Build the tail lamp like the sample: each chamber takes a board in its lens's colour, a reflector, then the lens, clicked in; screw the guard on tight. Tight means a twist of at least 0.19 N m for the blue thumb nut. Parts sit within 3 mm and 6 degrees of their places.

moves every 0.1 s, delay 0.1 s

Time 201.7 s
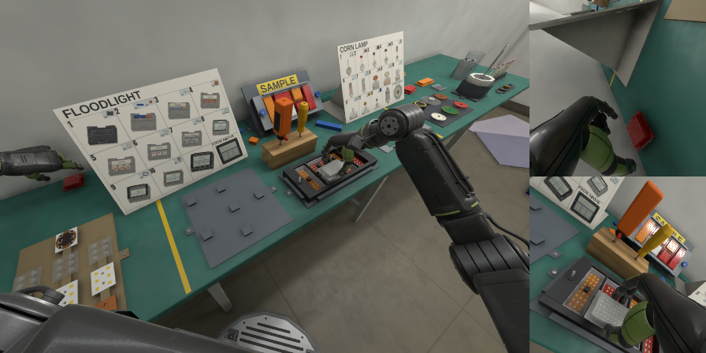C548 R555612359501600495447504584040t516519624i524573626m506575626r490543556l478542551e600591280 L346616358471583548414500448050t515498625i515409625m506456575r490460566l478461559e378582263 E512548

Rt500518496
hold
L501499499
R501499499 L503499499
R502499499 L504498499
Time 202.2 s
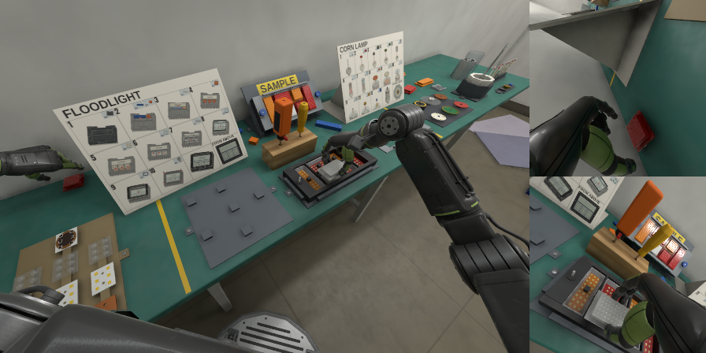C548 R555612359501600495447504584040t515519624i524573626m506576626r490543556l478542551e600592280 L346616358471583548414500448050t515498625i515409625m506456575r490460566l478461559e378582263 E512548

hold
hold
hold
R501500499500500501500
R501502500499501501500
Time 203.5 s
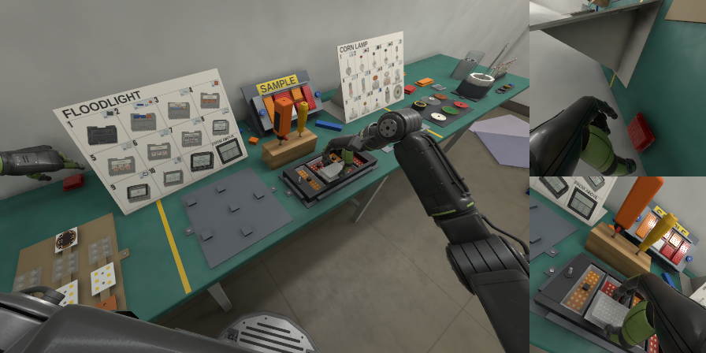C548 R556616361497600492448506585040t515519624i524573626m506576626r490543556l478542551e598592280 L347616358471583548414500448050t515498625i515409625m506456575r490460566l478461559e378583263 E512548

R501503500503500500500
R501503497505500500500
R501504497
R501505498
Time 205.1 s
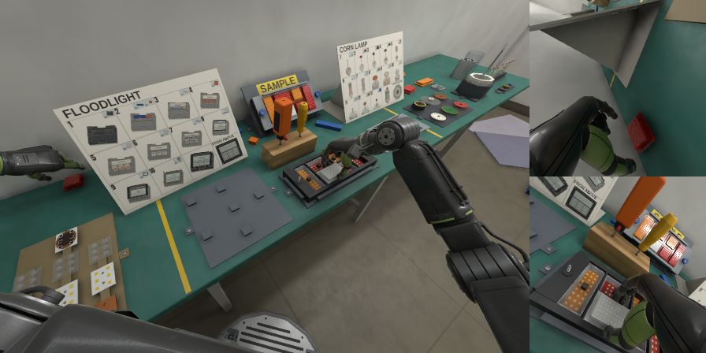C548 R556618362497600499448499585041t515517624i524572625m507574625r490543556l478542551e599595278 L347616358471583548414500448050t515498625i515409625m506456575r490460566l478461559e378583263 E512548

hold
R501499501
R501498501
R501497501
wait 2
R501495501
R501492500
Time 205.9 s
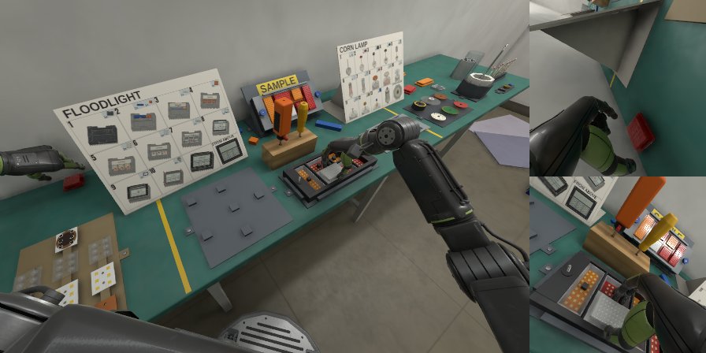C548 R556618362497600498448500585041t515517624i524571625m507574625r490543556l478542551e599595278 L347616358471583548414500448050t515498625i515409625m506456575r490460566l478461559e378582263 E512548

hold
hold
R500494501
hold
L501499498t500496500i500505500
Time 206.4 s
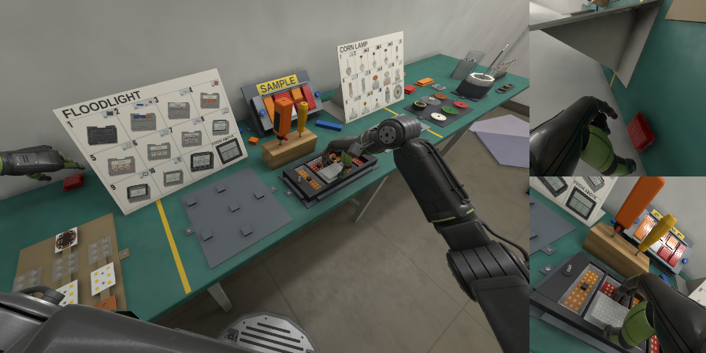C548 R556617361497600498448500585039t515518624i524572625m506572625r490543556l478542551e599595278 L347616358471583548414500448050t515498625i515409625m506456575r490460566l478461559e378582263 E512548

L500503497500501500500
L500508496500502500500t500496500i500505500
L500510496500503500500t500496500i500503500
L500510496500503500500t500499500i500503500m500500499
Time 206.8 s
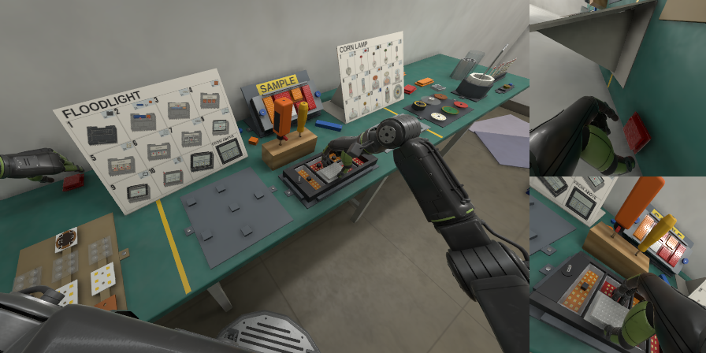C548 R556617361497600498448500585039t515518624i524572625m506572625r490543556l478542551e599594278 L346618357472583548413500450043t515493625i515414625m506456575r490460566l478461559e378583263 E512548

L500509497t501493500i501508500m500500498r500500498l501500499
L501508498t500498500i500503500m500500499r500500499l501500500
Li500498500m500500501r500500501
L501500499t500502500m500500501r500500501l500500501
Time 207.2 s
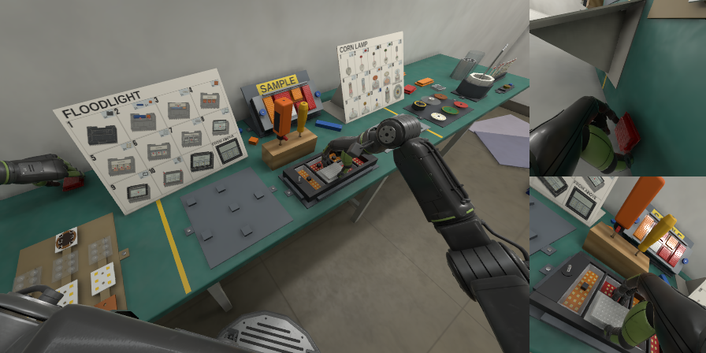C548 R556617361497600498448500585039t515518624i524572625m506572625r490543556l478542551e599594278 L346623356473583549412500452036t515489625i515420625m506456573r490460565l479461559e379585263 E512548

hold
hold
Rt500515498i500494499m500496499 Lt500495500i500506500
R501493500t500505500i500498500m500499500 Lt500489500i500512500
R501490500t500499500i500501500m500501500 Lt500488500i500512500
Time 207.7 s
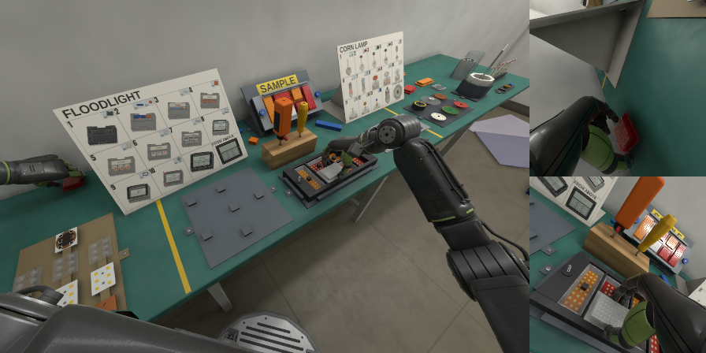C548 R556617361497600498448500585040t515518624i524572625m507573625r490543556l478542551e599594278 L346623356473583549412500452035t515488625i515420625m506456574r490460566l479461560e379585263 E512548

R500487500t500497500i500503500m500503500 Lt500490500i500505500
R500484499t500495500i500506500m500505500 L500498498t500501500
R502482497500501500500t500495500i500507500m500507500r500500503l501498503 Lt501496499i501508499m500500499r500500499l500500499
R511484486500506500500i500506500r500499504l501497504 Lt501490498i502516497m500500497r500500497l500500497
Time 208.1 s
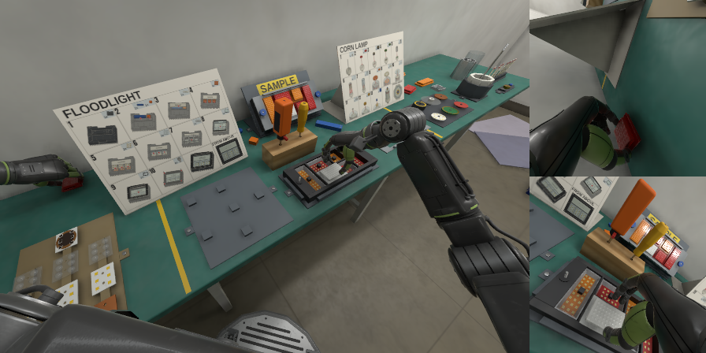C548 R556612362497600499448499585047t515514625i524576625m507577625r490543556l478542551e599593280 L346623356473583549412500452026t515482625i515425626m506456574r490460566l479461560e379585263 E512548

R520489474500512500500m500503500r500498507l500499503 L501497499t501484497i502518496l501500497
R526494465500516500500l500499502 L501488498m500500497r500500497
R529495461500518500500m500501500r500500503l500500502 L503477497t501481496i501518496m500500497r500500497l501499497
R530496460500519500500r500500502 L511468490m500500497
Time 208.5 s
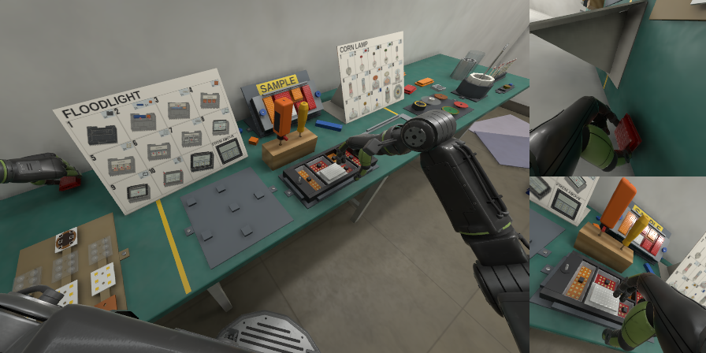C548 R565607350497600500465499594054t515512624i524581625m507581625r490541563l478540555e607594272 L346620356473583549412500452025t515482625i516428625m506456570r490460563l479461556e379584263 E512548

R530496459500519500500r500500502l500500502 L521465482m500500497r500500497l500500498
R530496459499519499500 L531475473m500500497r500500497l500500498
R530496460499519499500r500499501l500500502 L538487466
R530496461499519500500r500499501 L541495463i503519495m500500497r500499498l500499498
